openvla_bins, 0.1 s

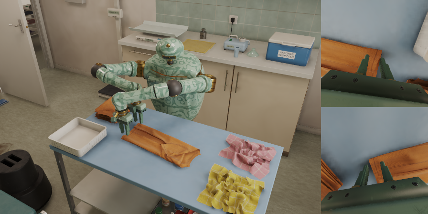R -133 80 1695, 8 87 48, 80 23 -55, 33. L -201 141 1595, 8 87 49, -79 -24 56, 31. Base. Camera 1001, -2 -85 -52

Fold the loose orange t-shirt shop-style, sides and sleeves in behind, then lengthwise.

128 129 128 127 125 126 78 126 128 130 127 123 126 78 128 128 128
